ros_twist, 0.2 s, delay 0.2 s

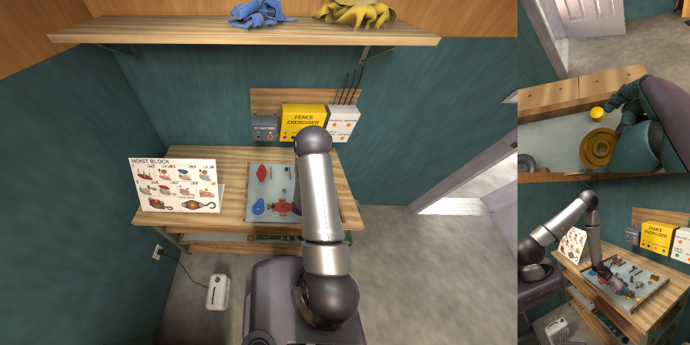R 473 -181 68, 66 -29 -69, -41 -91 0, 49, tips 15 3 124, 15 90 126, 6 43 74, -10 40 66, -21 39 60. Base. Camera 19 156 864, 63 2 -78, 3 -100 0

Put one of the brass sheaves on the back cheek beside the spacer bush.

twist: {linear: {x: 0.000, y: 0.002, z: -0.051}, angular: {x: 0.00, y: 0.00, z: 0.00}}
gripper: {position: 0.049}
thumb: {thumb_x: 0.000, thumb_y: 0.000, thumb_z: 0.000}
index: {index_x: 0.000, index_y: 0.000, index_z: 0.000}
middle: {middle_x: 0.000, middle_y: 0.000, middle_z: 0.000}
ring: {ring_x: 0.000, ring_y: 0.000, ring_z: 0.000}
little: {little_x: 0.000, little_y: 0.000, little_z: 0.000}
cmd_vel: {linear: {x: 0.000, y: 0.000}, angular: {z: 0.00}}
